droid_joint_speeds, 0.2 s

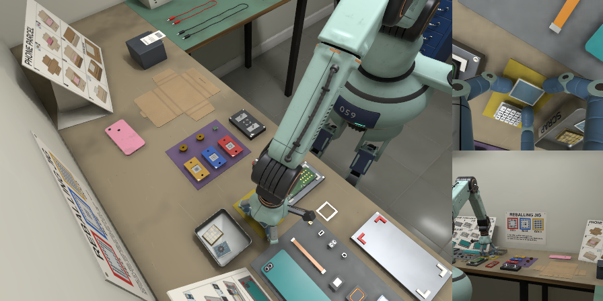R joints -1 46 87 -4 41 15, 547 -6 829, -1 -5 -100, 98 -19 0, 44, tips 0 -30 132, 26 15 132, -26 15 132. Torso joints 280. Base. Camera 801 138 1548, -41 -42 -81, -65 76 -6

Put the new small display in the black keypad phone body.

[0.00, 0.00, 0.00, 0.00, 0.00, 0.00, 0.76, 0.000, 0.030, 0.005, -0.022, -0.006, 0.006, 0.019, -0.007, 0.005, 0.000, 0.000, 0.000, 0.00]
